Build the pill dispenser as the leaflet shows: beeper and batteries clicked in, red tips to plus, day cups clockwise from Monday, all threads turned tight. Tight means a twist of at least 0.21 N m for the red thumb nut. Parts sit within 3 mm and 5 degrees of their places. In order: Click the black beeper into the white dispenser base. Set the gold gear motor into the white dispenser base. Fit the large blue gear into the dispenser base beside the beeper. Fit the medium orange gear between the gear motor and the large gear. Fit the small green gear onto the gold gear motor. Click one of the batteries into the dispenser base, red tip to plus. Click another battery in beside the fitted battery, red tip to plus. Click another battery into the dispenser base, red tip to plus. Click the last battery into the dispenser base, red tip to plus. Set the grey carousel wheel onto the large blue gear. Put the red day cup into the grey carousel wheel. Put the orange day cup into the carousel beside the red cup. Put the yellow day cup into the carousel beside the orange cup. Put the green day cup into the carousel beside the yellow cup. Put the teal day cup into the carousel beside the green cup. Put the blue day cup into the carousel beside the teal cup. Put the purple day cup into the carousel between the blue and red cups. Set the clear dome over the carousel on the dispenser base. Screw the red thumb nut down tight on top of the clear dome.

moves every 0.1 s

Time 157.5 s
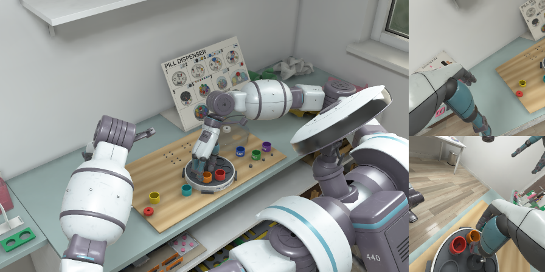C537 R502768562501600501442501419023t521527653i522588655m509554593e623725611 L435715494500600500565500424119t522514652i530370654m506370654e445708368

R488483495500503500500t500499500i499502500
R477487490500505500500t500497500i499504500e479490499
R467492486500506500500e469491497
R456497481500508500500i500502500e459493494
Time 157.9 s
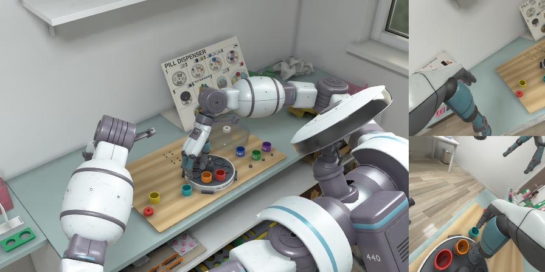C537 R492763558501600501436501423027t521525653i522592655m509554593e615721611 L435715494500600500565500424119t522514652i530370654m506370654e445708368

R449499478500510500500e455493492
R446503476500511501500e451495489
R446506477501510501500e452497487
R451507479501509501500e458498487
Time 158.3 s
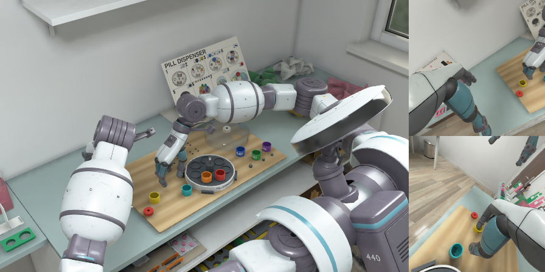C537 R471764549502600501426502433028t521525653i522592655m509554593e596719606 L435715494500600500565500424119t522514652i530370654m506370654e445708368

R458509482500508501500e464500487
R468512486500507501500e472503489
R476513489500505502500e481504492
R487513494
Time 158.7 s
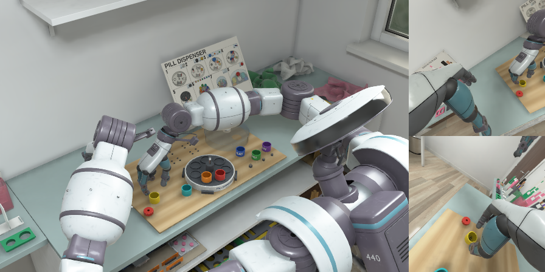C537 R459769544501600501421502439028t521525653i522592655m509554593e583719602 L435715494500600500565500424119t522514652i530370654m506370654e445708368

R494511498500501501500
hold
R500503500
hold
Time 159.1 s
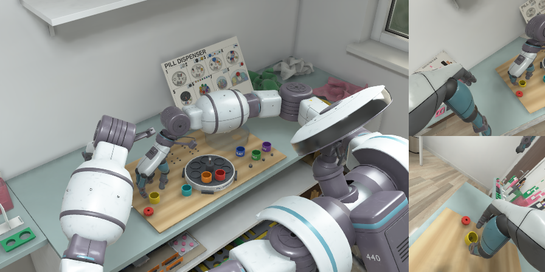C537 R458771544501600501420501440028t521525653i522592655m509554593e582721601 L435715494500600500565500424119t522514652i530370654m506370654e445708368

hold
hold
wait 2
R500503501
R500507501
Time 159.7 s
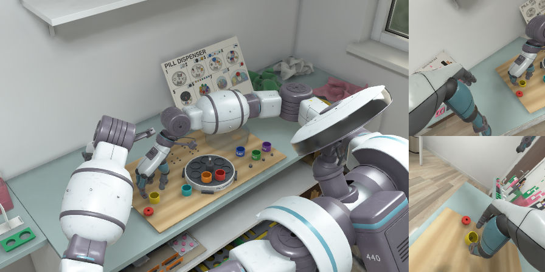C537 R458772544501600501420501440028t521525653i522592655m509554593e582721601 L435715494500600500565500424119t522514652i530370654m506370654e445708368

R500510501
R500510500
R500509500
R500508500t500502500i500497500
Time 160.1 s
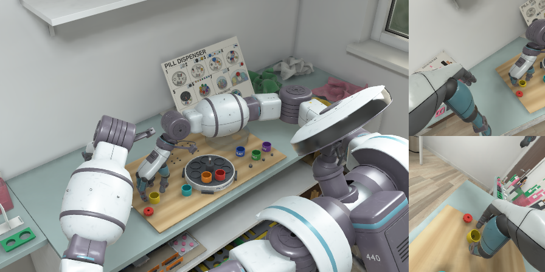C537 R458776544501600501420501440028t521525653i522592655m509554593e582723601 L435715494500600500565500424119t522514652i530370654m506370654e445708368

R500505500t500505500i500494500
R500503500
Rt500504500i501494500
R500501500t500503500i501494500
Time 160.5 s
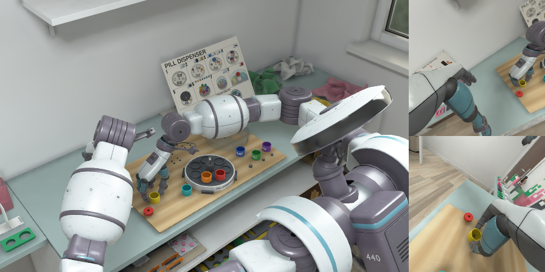C537 R458777544501600501420501440019t521530653i523585655m509554593e582724601 L435715494500600500565500424119t522514652i530370654m506370654e445708368

Rt500503500i501494500
Rt500499500i500498500
Rt500504499i500496498m500500499
Rt501508499i501493498m500500496
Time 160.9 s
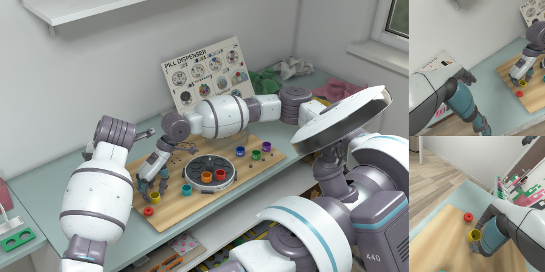C537 R458777544501600501420501440018t521530653i523582655m509554592e582724601 L435715494500600500565500424119t522514652i530370654m506370654e445708368

Rt501510498i501492498
R500497500m500500496
R501492500t501509498i501491498m500500496
R505486503500499500500m500500496
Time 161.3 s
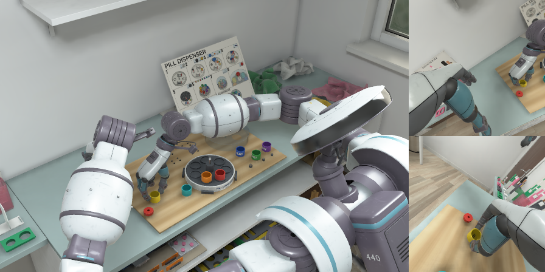C537 R458775544501600501420501440017t521531653i523583655m509554587e582724601 L435715494500600500565500424119t522514652i530370654m506370654e445708368

R513482510500497500500m500500496e512490506
R523480519500495500500e522491510
R533482526500493500500m500500496e533494513
R541486531500492500500e540499514
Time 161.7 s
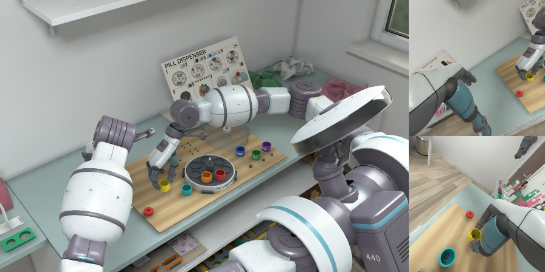C537 R468768552500600501425501434017t522531653i523583655m509554582e590721605 L435715494500600501565500424119t522514652i530370654m506370654e445708368

R546488535500490500500m500500496e543502513
R546492535500490499500e542503511
R542496532500491499500m500501498e539502509
R535500527500492499500e531503506
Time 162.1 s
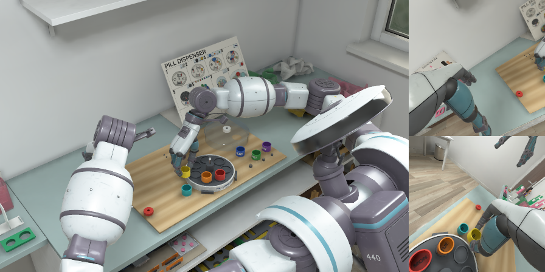C537 R486765565499600501434501425017t522531653i523583655m509555579e608721609 L435715494500600501565500424119t522514652i530370654m506370654e445708368

R528504521499494499500e524504504
R519506515499496498500
R511509509500498498500
R504508504
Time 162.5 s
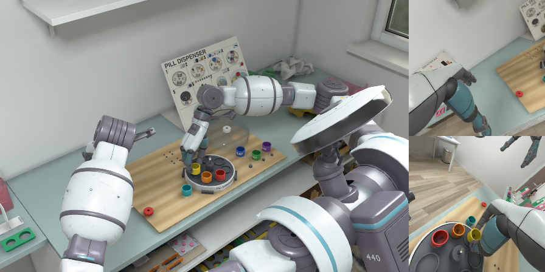C537 R493767570501600501438501421017t522531653i523583655m509555579e615723611 L435715494500600500565500424119t522514652i530370654m506370654e445708368

hold
hold
hold
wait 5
R500501501
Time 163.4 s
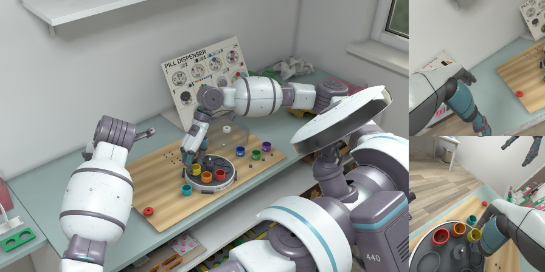C537 R493768570501600501438501421017t522531653i523583655m509555579e615724611 L435715494500600500565500424119t522514652i530370654m506370654e445708368

R500502501
R500504501
R500504500
R500505500
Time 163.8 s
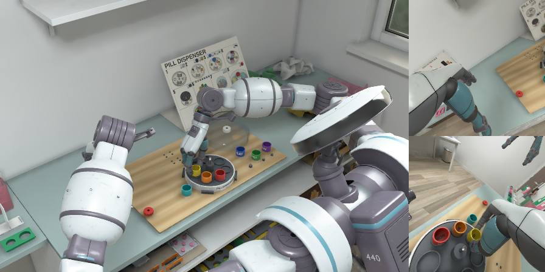C537 R493769570501600501438501421017t522531653i523583655m509555579e615724611 L435715494500600500565500424119t522514652i530370654m506370654e445708368

R500504500
R500504500
R500502500
hold
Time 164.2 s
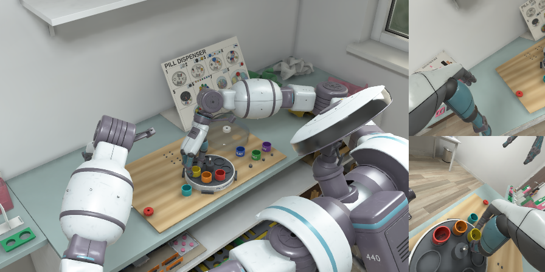C537 R493771570501600501438501421017t522531653i523583655m509555579e616725610 L435715494500600500565500424119t522514652i530370654m506370654e445708368

hold
R500500500
Rt500504499i501495499
Rt500501500i500499500
Rt500499500i500501500
hold
Rt500499500i500501500
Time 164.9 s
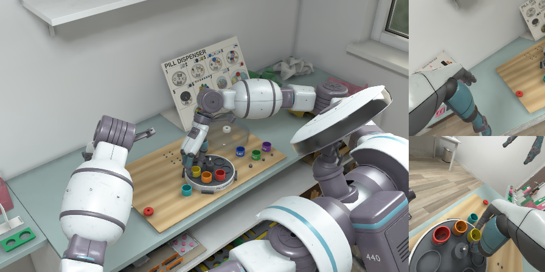C537 R493771570501600501438501421020t521529653i523584655m509555579e616725610 L435715494500600500565500424119t522514652i530370654m506370654e445708368

Rt500499500i500501500
Rt500498500i499502500
Ri500502500
Ri500503500m500499504
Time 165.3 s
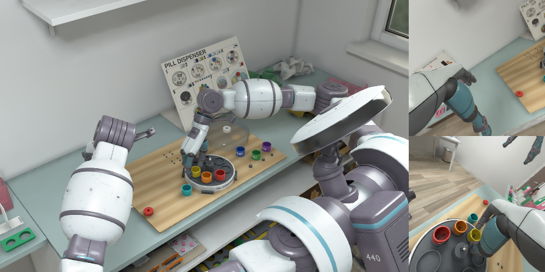C537 R493771570501600501438501421022t521528653i522586655m509555579e616725610 L435715494500600500565500424119t522514652i530370654m506370654e445708368

Rm500499508
Rm500499510
Rm500500508
Rm500500506
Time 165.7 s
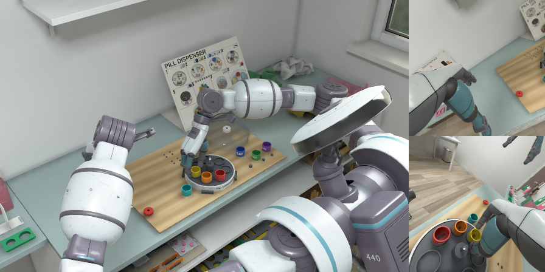C537 R493771570501600501438501421023t521528653i522588655m509554590e616725610 L435715494500600500565500424119t522514652i530370654m506370654e445708368

Rm500500503
Rm500500502
R500499500
R500494500
R500487499
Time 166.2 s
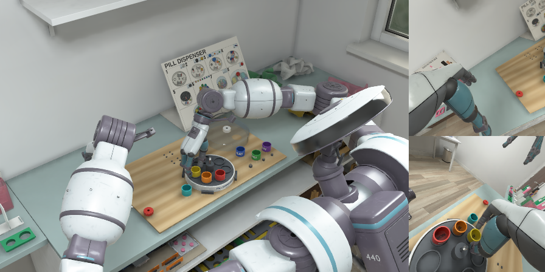C537 R493770570501600501438501421023t521528653i522588655m509554592e616725610 L435715494500600500565500424119t522514652i530370654m506370654e445708368

R500477499
R502472500t500498500i499502500e500486501
R510473505t500497500i499503500e509485502
R520478511e519488503
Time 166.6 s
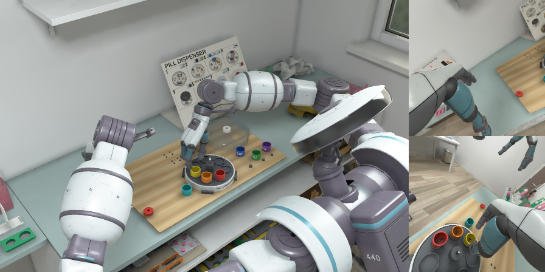C537 R494760571501600501438501421025t521526653i522590655m509554592e616720611 L435715494500600501565500424119t522514652i530370654m506370654e445708368

R532485518500499500500i500502500e530495503
R541491522e542497503
R550497527e550500501
R556502530500499499500e555502499
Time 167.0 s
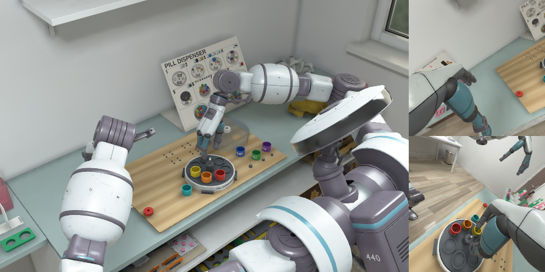C537 R510756579500600501439501421027t521525653i522592655m509554592e632719612 L435715494500600501565500424119t522514652i530370654m506370654e445708368

R558506532499498499500e557503496
R558510532e557505493
R555513531500498500500e553504491
R552515528e547502490
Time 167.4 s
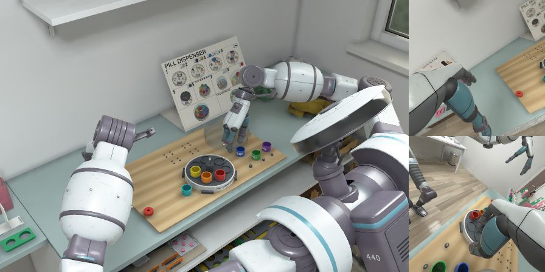C537 R533759592500600500440500420027t521525653i522592655m509554592e655720610 L435715494500600501565500424119t522514652i530370654m506370654e445708368

R545517524500499499500e540502490
R538517521500499499500
R529519516
R520518511
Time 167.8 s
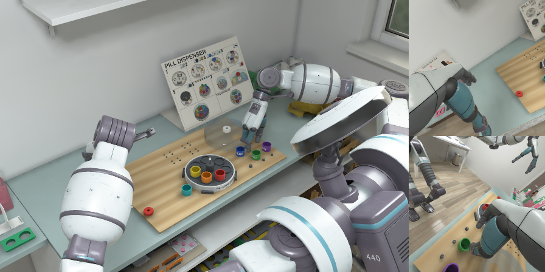C537 R549766600500600500442500419027t521525653i522592655m509554592e670722605 L435715494500600501565500424119t522514652i530370654m506370654e445708368

R511516506
R504512503
R501507501
hold
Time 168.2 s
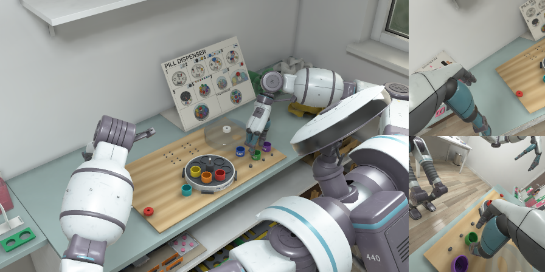C537 R552771602500600500442500419027t521525653i522592655m509554592e672723605 L435715494500600500565500424119t522514652i530370654m506370654e445708368

R500500500
hold
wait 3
R499504500
R499508501499499500500
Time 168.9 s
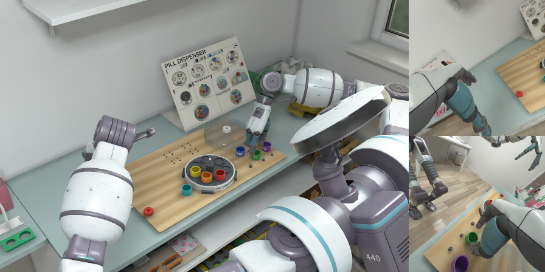C537 R552771602500600501442501419027t521525653i522592655m509554592e672723605 L435715494500600500565500424119t522514652i530370654m506370654e445708368

R499511501
R500510501
R500509500
R501507500t500502500i500497500
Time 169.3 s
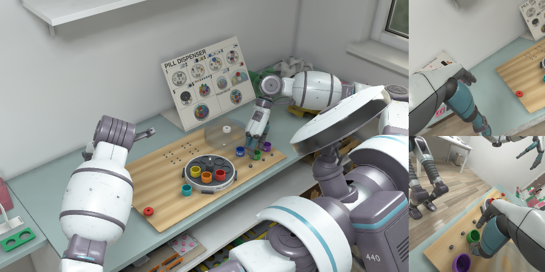C537 R551775602500600500443500418027t521525653i522592655m509554592e672725605 L435715494500600500565500424119t522514652i530370654m506370654e445708368

R500505500t500505500i500494500
R500504500
Rt500504500i501494500
Rt500503500i501494500
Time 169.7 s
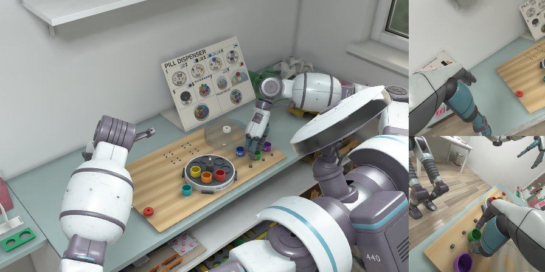C537 R551777602500600500443500418020t521530653i522586655m509554592e672726604 L435715494500600500565500424119t522514652i530370654m506370654e445708368

Rt500503500i501494500
Rt500499500i500497500
Rt500502500i500497499
Rt501506499i501494498m500500497
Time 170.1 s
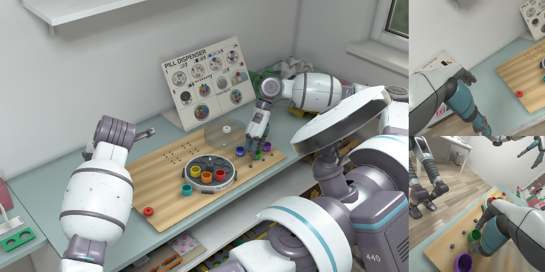C537 R551777602500600500443500418018t521529653i523582655m509554592e672726604 L435715494500600500565500424119t522514652i530370654m506370654e445708368

Rt501510498i501492498m500499496
R500497499e501496500
R500493499t501510498i501491498m500500496e501495500
R496486498m500500496e499494501
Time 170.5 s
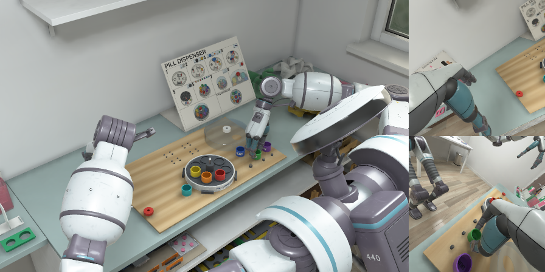C537 R551776602500600500443500418016t521531653i523582655m509553588e672724604 L435715494500600500565500424119t522514652i530370654m506370654e445708368

R491480497500501500500m500500496e493495503
R481475494m500500496e485494506
R469474490500502500500e474493509
R457476485500503500500m500500496e461493512
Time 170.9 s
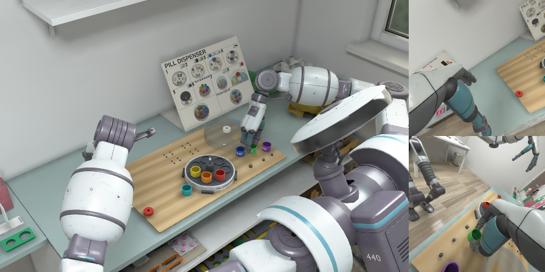C537 R544767600500600500441500419016t521531653i523581655m509554583e666722607 L435715494500600500565500424119t522514652i530370654m506370654e445708368

R448480482500504500500e454495512
R442485481500504500500m500501498e448497511
R439489480500504500500e443497509
R440494480500504500500m500502499e445499506
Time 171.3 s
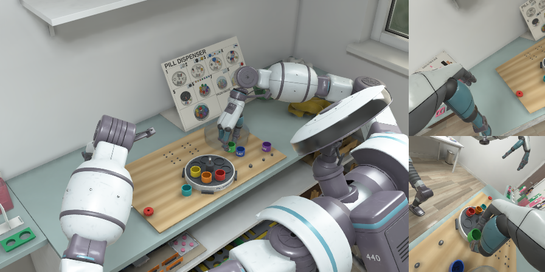C537 R522760592501600500437501422016t521531653i523581655m509554580e645720611 L435715494500600500565500424119t522514652i530370654m506370654e445708368

R442499480501504501500e447501503
R447504483501504501500e453501501
R455509485500503501500e460504499
R464513489500502501500e469506498
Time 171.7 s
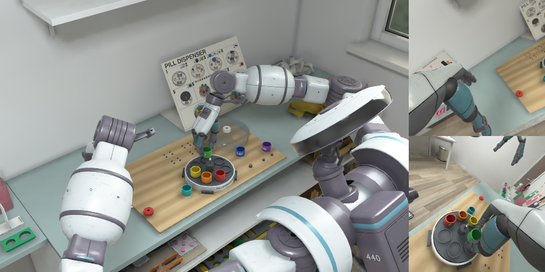C537 R501761585502600500433501426017t521531653i523581655m509556579e625721612 L435715494500600500565500424119t522514652i530370654m506370654e445708368

R474516492500502501500e479506498
R484517495
R493514498
R498509499
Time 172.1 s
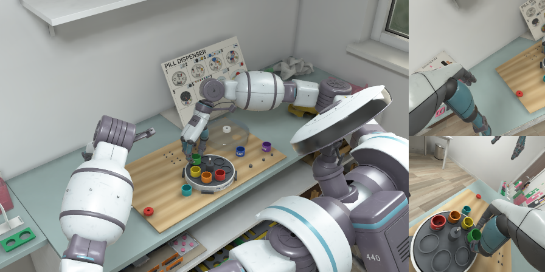C537 R493767583501600500432501427017t521531653i523581655m509556579e618723611 L435715494500600500565500424119t522514652i530370654m506370654e445708368

hold
hold
hold
hold
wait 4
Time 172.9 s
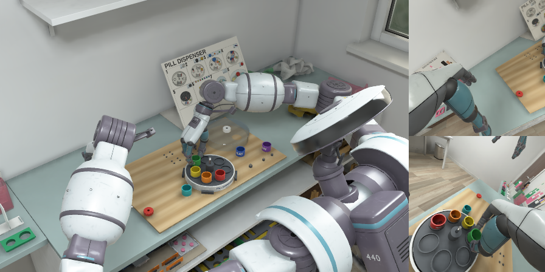C537 R493768583501600500432501427017t521531653i523581655m509556579e619724611 L435715494500600500565500424119t522514652i530370654m506370654e445708368

R500501501
R500502501
R500504501
R500505500
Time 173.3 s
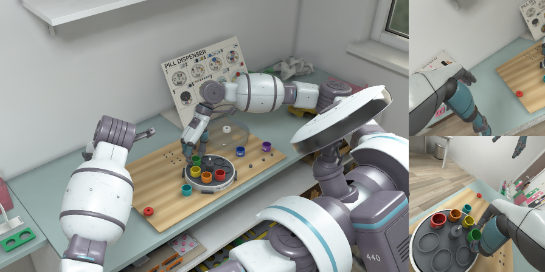C537 R493769583501600500432501427017t521531653i523581655m509556579e619724611 L435715494500600500565500424119t522514652i530370654m506370654e445708368

R500505500
R500504500
R500504500
R500503500
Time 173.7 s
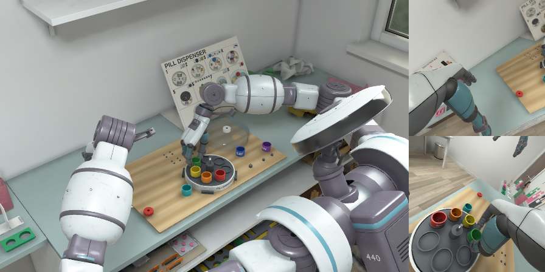C537 R493771583501600500432501427017t521531653i523581655m509556579e619725611 L435715494500600500565500424119t522514652i530370654m506370654e445708368

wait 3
Rt501505499i501495499
Rt500501500i500499500
Rt500499500i500501500
hold
Rt500499500i500501500
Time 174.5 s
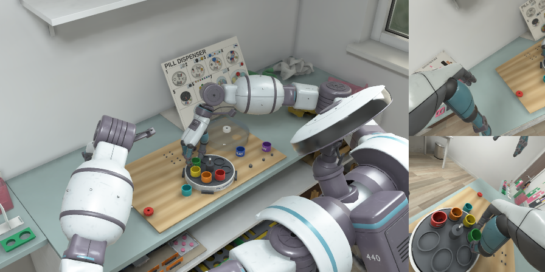C537 R493771583501600500432501427019t521529653i523583655m509556579e619725611 L435715494500600500565500424119t522514652i530370654m506370654e445708368

Rt500499500i500501500
Rt500497500i499503500
hold
Ri499504500m500499504
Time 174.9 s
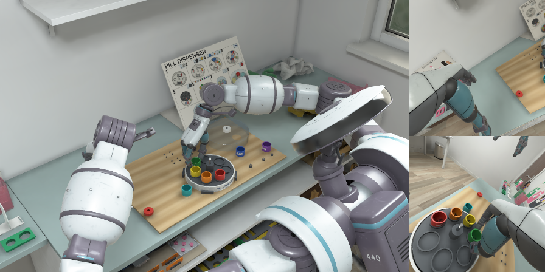C537 R493771583501600500432501427023t521527653i522586655m509556579e619725611 L435715494500600500565500424119t522514652i530370654m506370654e445708368

Rt501500500m500499508
Rm500498509
Rt500501500m499500508
Rm499500506
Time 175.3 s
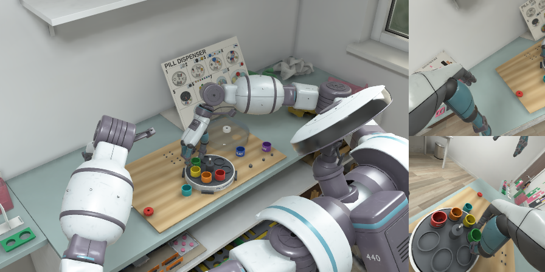C537 R493771583501600500432501427023t521527653i522589655m509554590e619725611 L435715494500600500565500424119t522514652i530370654m506370654e445708368

Rm500500503
Rm500500502
R500499500
R500494500m500501501
R500489499
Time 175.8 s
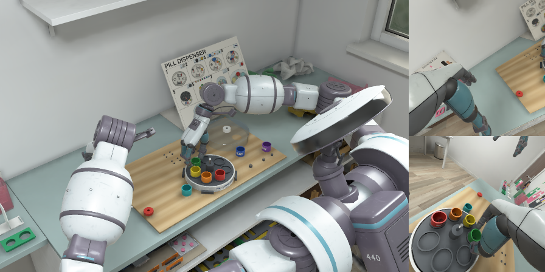C537 R493770583501600500432501427023t521528653i522589655m509554592e619725611 L435715494500600500565500424119t522514652i530370654m506370654e445708368

R499485496500502500500
R499485493500505500500t500498500i500501499
R497488488500510500500t500497500i500503499e506487502
R496493484500515500500t500497500i500503500e508487502
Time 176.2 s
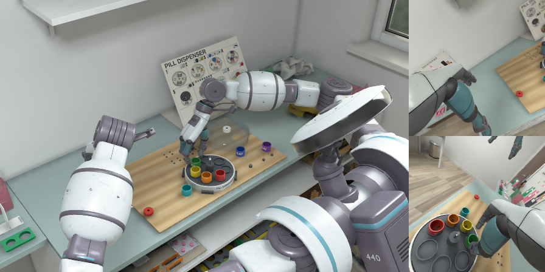C537 R492765580501600500427501432025t521526653i522589654m509554593e619722611 L435715494500600500565500424119t522514652i530370654m506370654e445708368

R495497477500520500500
R494498473500523501500
R493501469500526501500
R492501468500528501500
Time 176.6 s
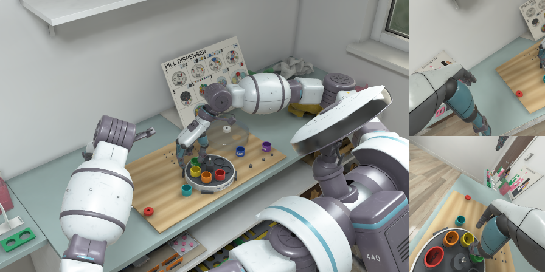C537 R490764571501600501410501457028t521525653i522592655m509555593e621717612 L435715494500600500565500424119t522514652i530370654m506370654e445708368

R492504468500528500500e492487500
R493505470500526500500
R494506474500522500500
R495508478500519501500
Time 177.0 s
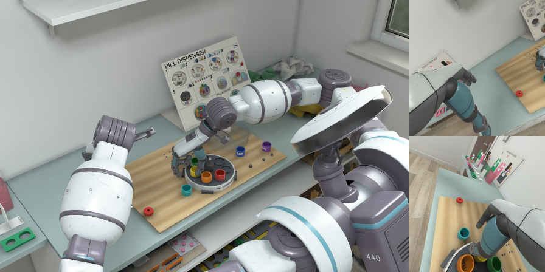C537 R487766559502600501400502492028t521525653i522592655m509555593e616713611 L435715494500600500565500424119t522514652i530370654m506370654e445708368

R496509483500515501500
R497510487500512501500
R498510492501507500500e490502498
R499509496e495501499
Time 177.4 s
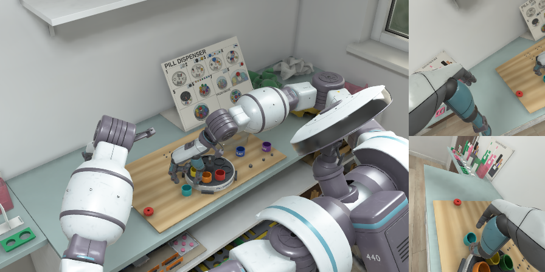C537 R486770553501600501400501509028t521525653i522592655m509555593e611715610 L435715494500600500565500424119t522514652i530370654m506370654e445708368

R500505499e499500500
hold
hold
R500500501
